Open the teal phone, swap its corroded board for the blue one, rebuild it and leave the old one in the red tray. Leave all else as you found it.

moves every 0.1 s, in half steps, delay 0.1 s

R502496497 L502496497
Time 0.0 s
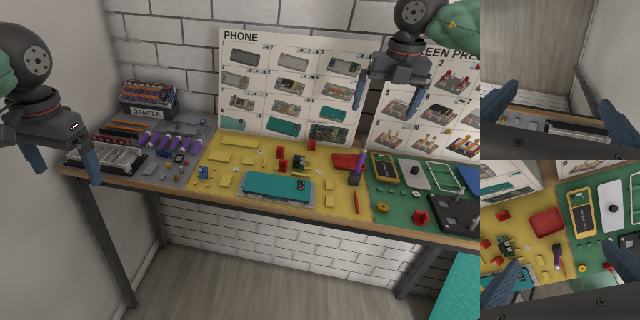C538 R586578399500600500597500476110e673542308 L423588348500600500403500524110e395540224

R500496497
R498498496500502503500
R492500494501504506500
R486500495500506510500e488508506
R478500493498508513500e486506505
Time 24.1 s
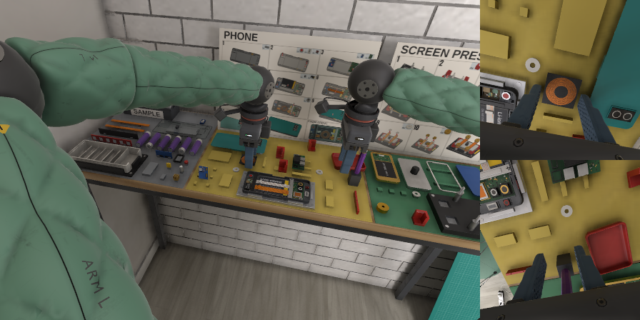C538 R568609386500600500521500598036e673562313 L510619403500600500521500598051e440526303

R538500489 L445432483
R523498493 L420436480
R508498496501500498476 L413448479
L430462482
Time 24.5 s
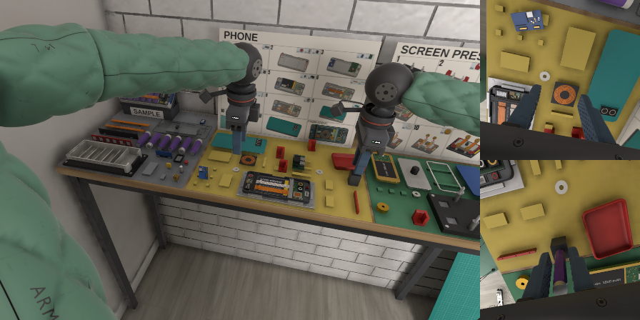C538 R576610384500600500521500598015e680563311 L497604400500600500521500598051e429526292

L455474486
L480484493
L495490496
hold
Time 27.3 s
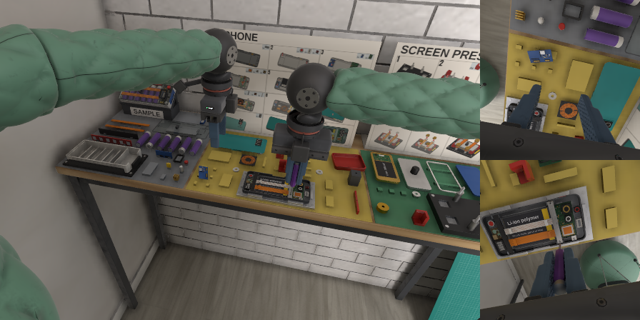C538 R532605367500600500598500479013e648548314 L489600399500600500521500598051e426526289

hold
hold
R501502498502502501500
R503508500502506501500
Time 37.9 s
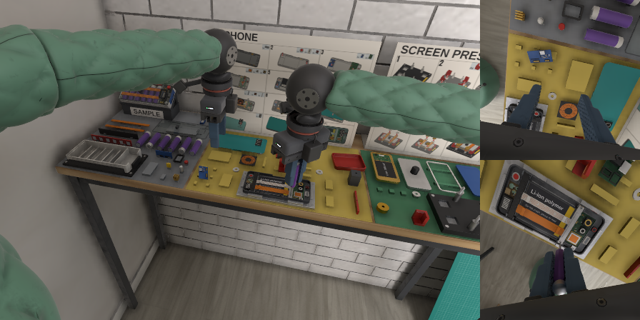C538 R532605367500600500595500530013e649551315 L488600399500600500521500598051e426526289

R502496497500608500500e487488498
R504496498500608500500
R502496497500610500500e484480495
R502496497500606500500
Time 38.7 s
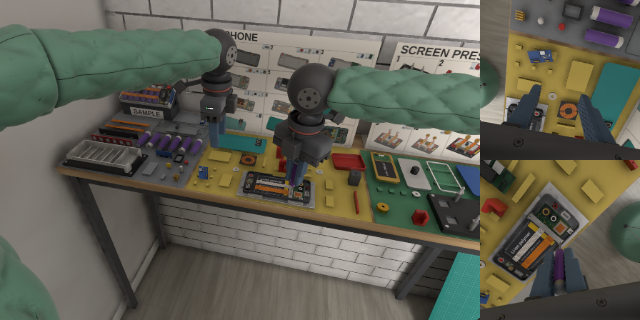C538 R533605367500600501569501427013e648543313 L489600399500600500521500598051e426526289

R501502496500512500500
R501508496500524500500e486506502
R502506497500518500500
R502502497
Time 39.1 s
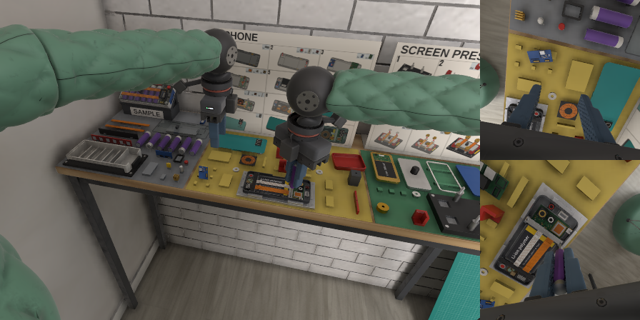C538 R533607367500600500561500420013e648543312 L489600399500600500521500598051e426526289

hold
R503498500
hold
R500496500
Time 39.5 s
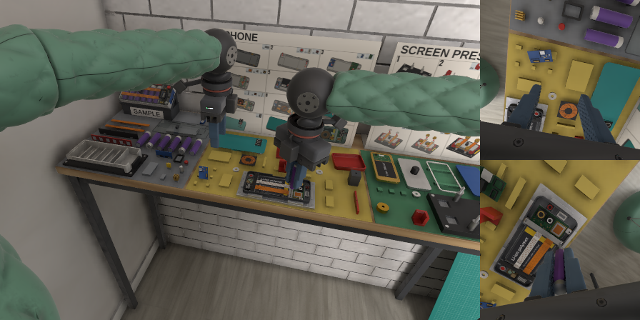C538 R533607367500600500560500420013e648543312 L488600399500600500521500598051e426526289

R500496497
R499496494
R502496494
R505496496
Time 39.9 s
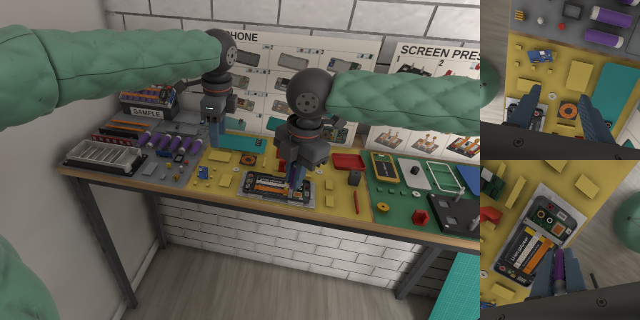C538 R533607366500600500560500420013e648543312 L489600399500600500521500598051e426526289

hold
R502496501
R500496500
R500498497
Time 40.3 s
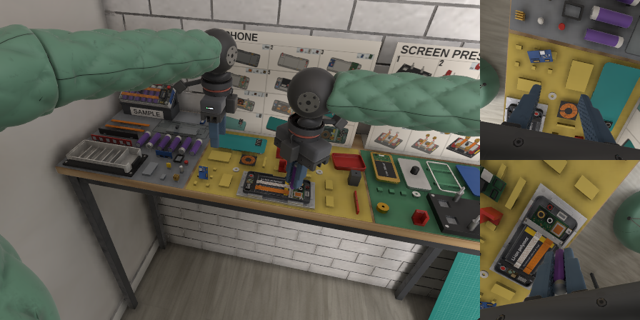C538 R533607367500600500560500420013e648543312 L489600399500600500521500598051e426526289

R500500497
R501502498
hold
hold
R501504498500454500500
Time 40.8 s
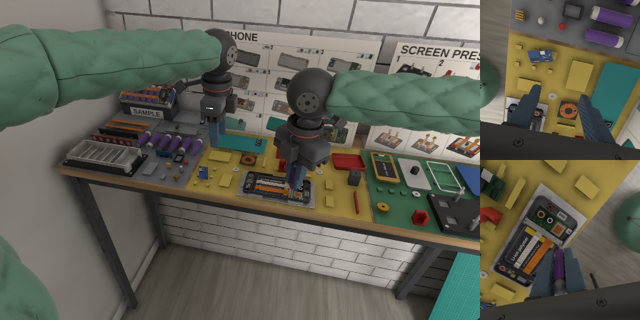C538 R533607367500600500560500420013e648543312 L489600399500600500521500598051e426526289

R501506498500410500500e493540512
R501506498499392502500
R501506498499390502500e493542512
R500506497500388500500
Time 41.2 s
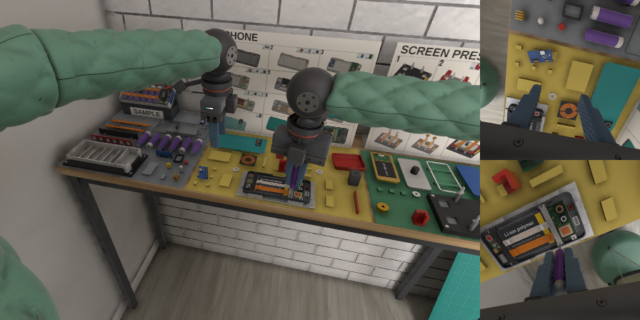C538 R533607367500600500596500470013e648548314 L489600399500600500521500598051e426526289

R500506497502388501500e489538512
R500506497502390501500
R500506497500390500500
R500506497500390500500e487538510
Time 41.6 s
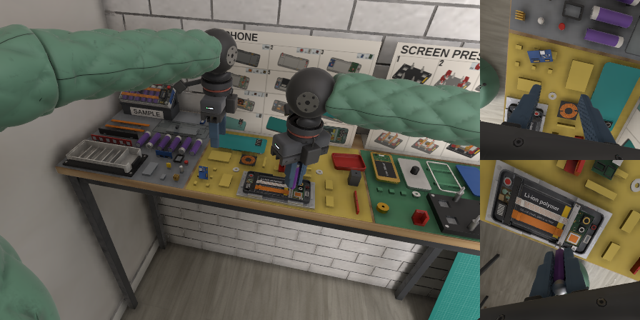C538 R533607367500600500587500550013e649553315 L489600399500600500521500598051e426526289

R500506497500388500500
R500506497499390502500e490532507
R500506497499388502500
R501506496502390501500e492532507
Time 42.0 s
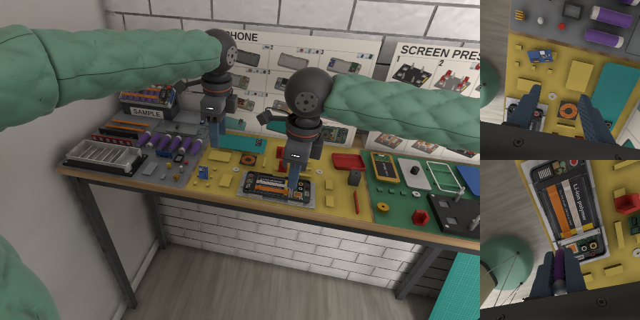C538 R532607367501600499512501599013e648559317 L489600399500600500521500598051e426527289

R501506496502390501500
R501506496499388502500e490532507
R501506496499390502500
R501506496500388500500e488526506
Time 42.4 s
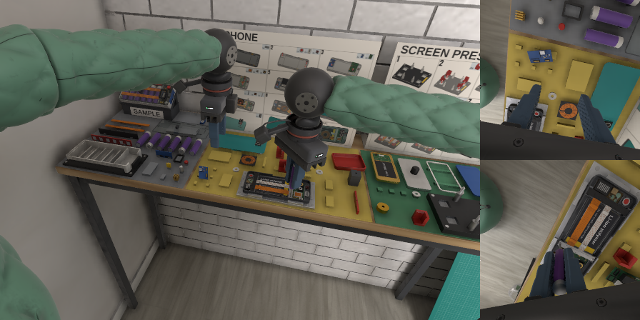C538 R532607367501600500444500583013e648561317 L489600399500600500521500598051e426526289

R502506497500388500500
R502506497500388500500e488526506
R502506497499388502500
R502506497499388502500e492524504
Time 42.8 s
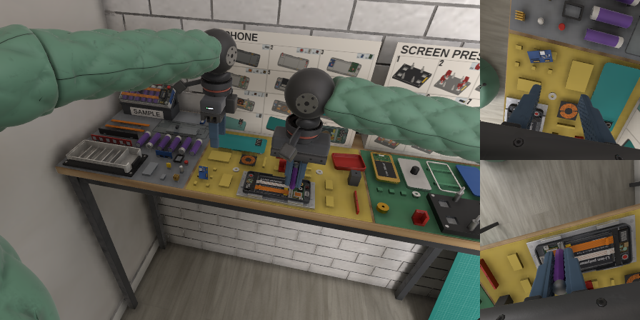C538 R532607366501600501401501515013e649564318 L488600399500600500521500598051e426526289

R502506497500390500500
R502506497500390500500e489522504
R502506497500396500500
R502504497500436500500
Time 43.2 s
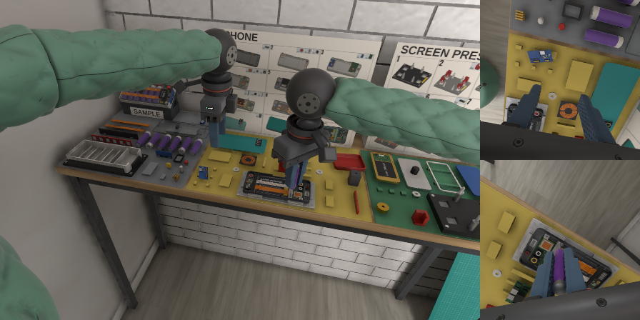C538 R533607366500600501421501439013e649567318 L488600399500600500521500598051e426527289

R501500498500476500500
R501496498
R502490497500506500500
R502488497500546500500e490498500
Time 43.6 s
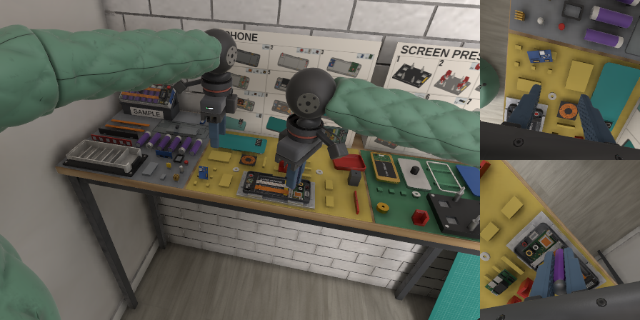C538 R533607366500600501434501425013e649568318 L488600399500600500521500598051e426526289

R501490496500586500500e488490499
R500494497500606500500e488494499
R501496498502610501500
R501496498500608500500e487496500
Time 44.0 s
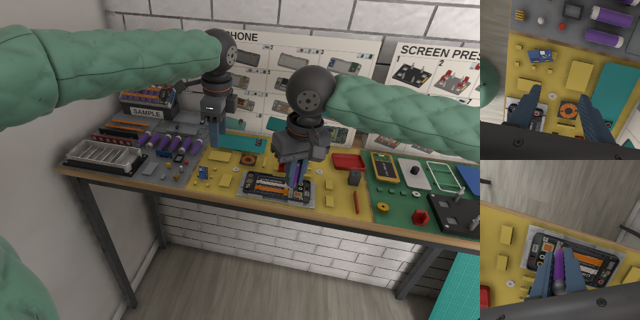C538 R533606366500600501401500487013e649565318 L488600399500600500521500598051e426526289

R501496498500610500500
R500494497500608500500e486492499
R501496496500608500500
R501496498500608500500e488494499
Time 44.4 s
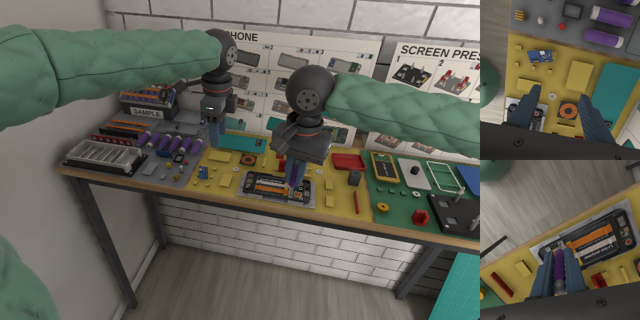C538 R532606366501600500417500556013e649562317 L488600399500600500521500598051e426526289

R501496498500608500500
R501496498500610500500e488492499
R501496498500610500500
R501496498500608500500e490488497
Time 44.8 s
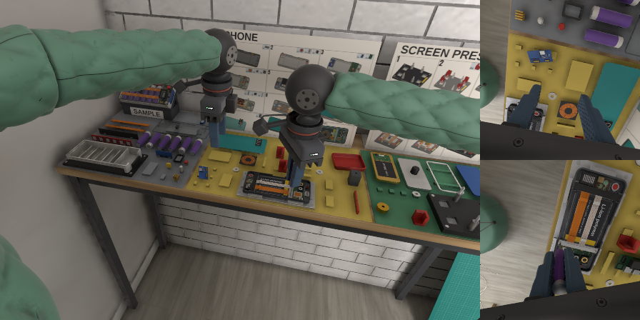C538 R532606367501600500483500599013e649559317 L489600399500600500521500598051e426526289

R501496498500610500500
R502494497500610500500
R502496497500610500500e488492499
R503496500500608500500
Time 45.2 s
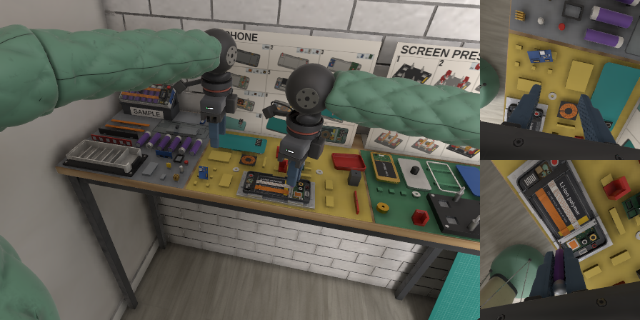C538 R533606367500600499568500573013e649554316 L488600399500600500521500598051e426526289

R501494498502610501500e488482496
R502496497500612500500
R502494497500608500500e488484496
R502496497500610500500
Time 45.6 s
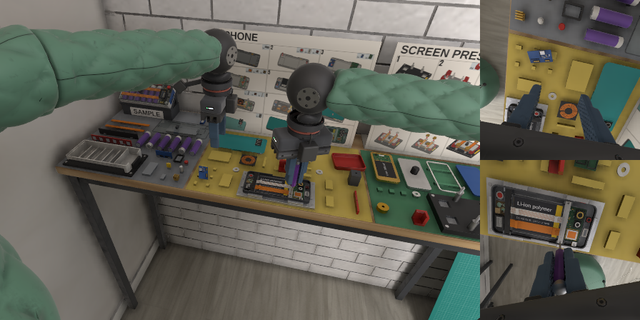C538 R533605367500600499600500501013e648548314 L488600399500600500521500598051e426526289

R502496497502610501500e486480495
R502496497502604501500
R502494497500568500500
R501496498500526500500
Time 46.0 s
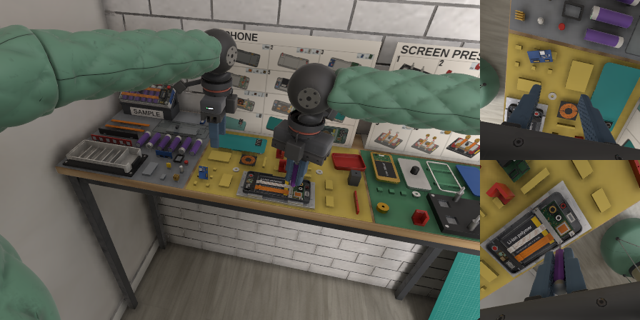C538 R533605367500600500577500437013e648543312 L488600399500600500521500598051e426526289

hold
hold
R502502497500514500500
R502506494500526500500
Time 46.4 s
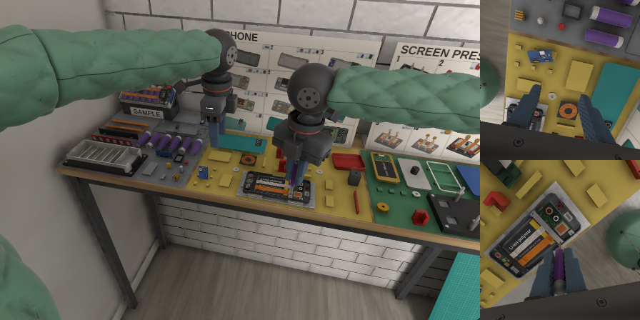C538 R533606367500600500573500432013e648543312 L489600399500600500521500598051e426526289

R501506496500518500500
R501502498
hold
R503498500
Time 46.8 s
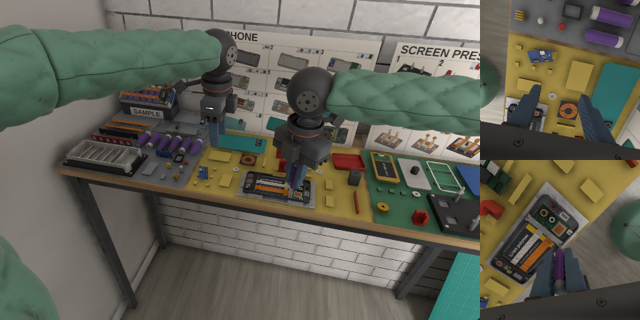C538 R533607367500600500567500426013e648543312 L488600399500600500521500598051e426526289

R501498498
R500498497
hold
R499498494
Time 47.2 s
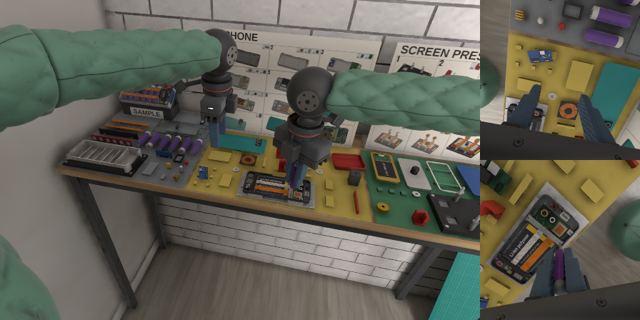C538 R533607367500600500567500426013e648543312 L489600399500600500521500598051e426526289

R502498494
R505498496
hold
R503496500
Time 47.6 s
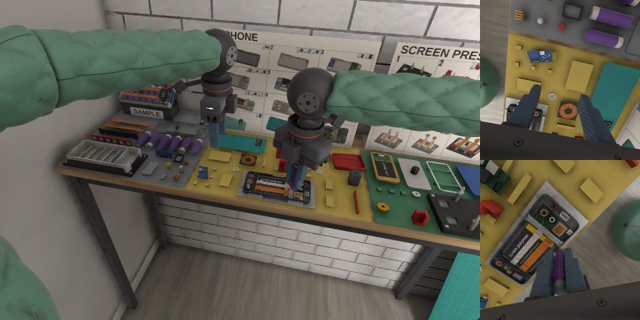C538 R533607366499600500567500426013e648543312 L488600399500600500521500598051e426526289

hold
R501496498
R500500497
R500502497e485508504
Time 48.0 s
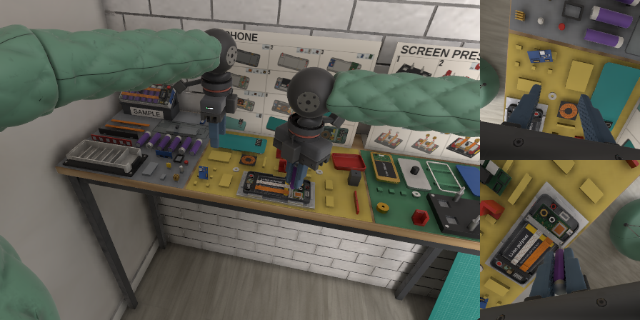C538 R533607367500600500567500426013e648543313 L488600399500600500521500598051e426526289

R501502498
hold
hold
hold
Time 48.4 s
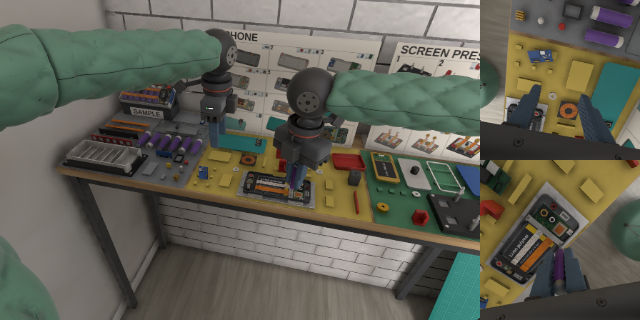C538 R533607367500600500567500426013e648543312 L488600399500600500521500598051e426526289

R502504497502456501500
R502506497502412501500e495540514
R501506498500394500500
R501506498498392499500e490544513
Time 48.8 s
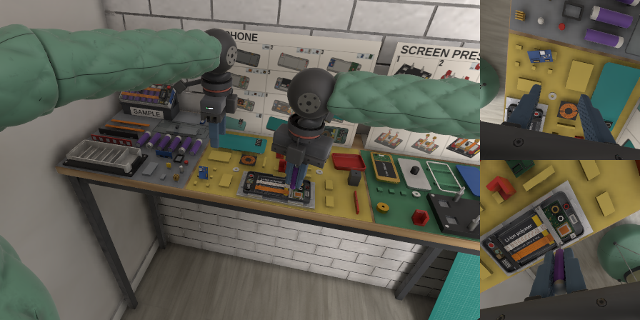C538 R533607367499600501591501460013e649545313 L489600399500600500521500598051e426526289

R501506498500392500500
R501506498500390500500e492542511
R501506498500392500500
R500506497500390500500e488534509
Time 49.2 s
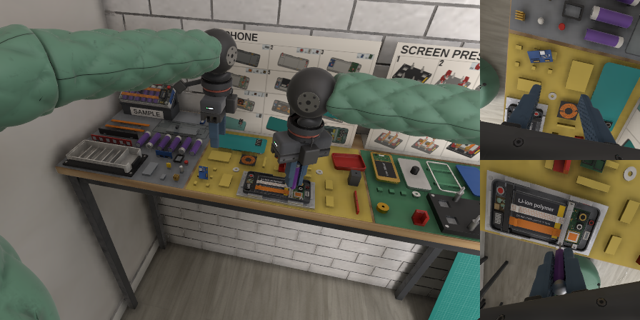C538 R533607367500600500593500538013e649552315 L489600399500600500521500598051e426526289

R500506497500390500500
R500506497500392500500
R501506496500392500500e492534507
R502506497500390500500
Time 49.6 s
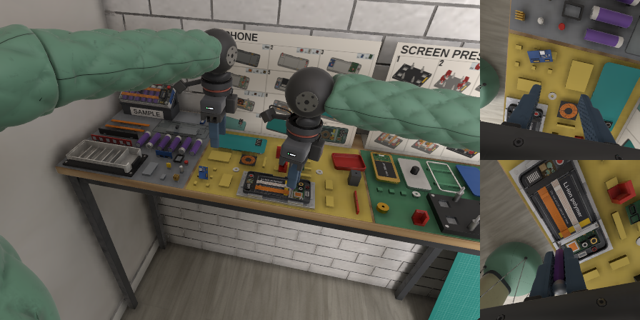C538 R533607367501600499537500593013e649557316 L488600399500600500521500598051e426526289

R502506497500392500500e487530508
R502506497500392500500
R501506496500392500500e491528506
R501506496500390500500
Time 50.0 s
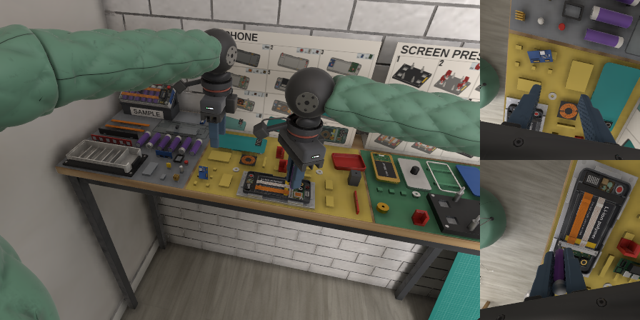C538 R533607367501600500459500591013e649560317 L488600399500600500521500598051e426526289

R502506497500390500500e488526506
R502506497499390502500
R502506497499390502500e491526506
R502506497500390500500
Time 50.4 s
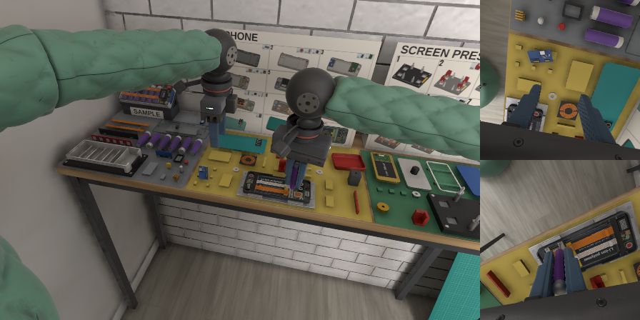C538 R533607366500600500406500533013e649563318 L488600399500600500521500598051e426527289

R502506497500390500500
R502506497500392500500e489524504
R502506497500392500500
R502506497500398500500
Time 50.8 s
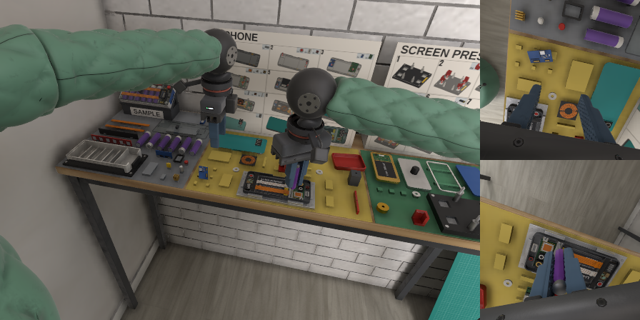C538 R533607366500600501411500455013e649566318 L489600399500600500521500598051e426526289

R502504497500436500500e490514503
R502502497
R502496497
R502490497498508499500
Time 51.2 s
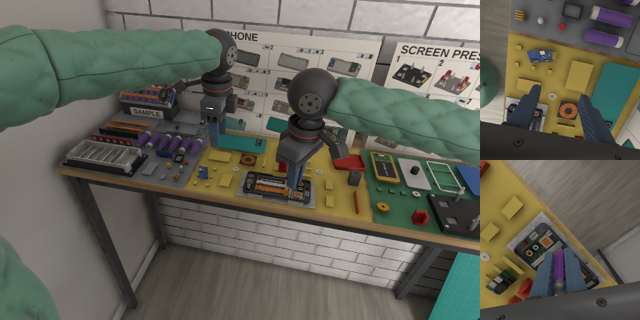C538 R533607366500600501434501425013e650567318 L489600399500600500521500598051e426527289

R502490497498544499500
R501490496500586500500
R500494497502606501500e487494500
R501494498500610500500
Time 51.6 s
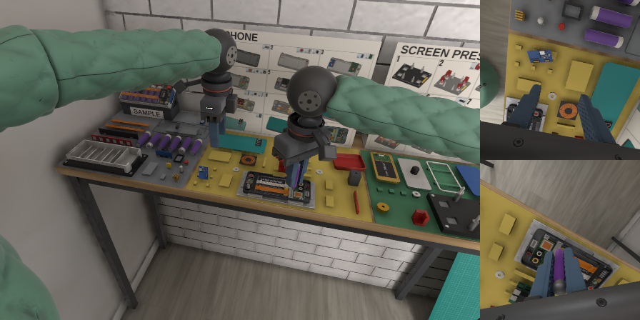C538 R533606366500600500409500458013e649566318 L489600399500600500521500598051e426527289

R501494498500610500500e484494501
R500496497500608500500
R500496497500608500500e486490499
R501496498500610500500
